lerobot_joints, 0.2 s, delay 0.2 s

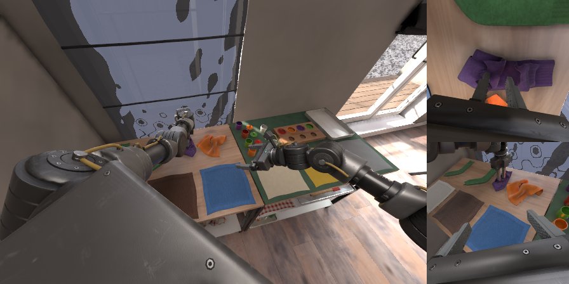R joints 71 10 -89 86 -37 -1 66, 510 147 969, 0 79 -62, 100 0 0, 110. L joints 44 19 22 32 29 -86 68, 552 543 759, -11 -7 -99, 81 57 -13, 31. Torso joints 807. Base. Head 34 49. Camera 115 44 1500, 54 37 -75, 56 -83 0
{"right_j1.pos": 70.8, "right_j2.pos": 10.1, "right_j3.pos": -88.7, "right_j4.pos": 86.3, "right_j5.pos": -36.8, "right_j6.pos": -0.6, "right_j7.pos": 66.5, "right_grip.pos": 100, "left_j1.pos": 43.9, "left_j2.pos": 18.5, "left_j3.pos": 21.8, "left_j4.pos": 31.9, "left_j5.pos": 29.2, "left_j6.pos": -85.6, "left_j7.pos": 68.3, "left_grip.pos": 28, "t1.pos": 806.8, "forward.pos": 0.0, "left.pos": 0.0, "turn_left.pos": 0.0, "pan.pos": 34.3, "tilt.pos": 48.8}

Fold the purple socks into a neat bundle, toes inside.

{"right_j1.pos": 70.8, "right_j2.pos": 10.1, "right_j3.pos": -88.7, "right_j4.pos": 86.2, "right_j5.pos": -36.8, "right_j6.pos": -0.5, "right_j7.pos": 66.5, "right_grip.pos": 100, "left_j1.pos": 42.4, "left_j2.pos": 17.9, "left_j3.pos": 21.2, "left_j4.pos": 38.0, "left_j5.pos": 33.7, "left_j6.pos": -87.8, "left_j7.pos": 68.5, "left_grip.pos": 31, "t1.pos": 806.7, "forward.pos": 0.0, "left.pos": 0.0, "turn_left.pos": 0.0, "pan.pos": 34.2, "tilt.pos": 48.8}
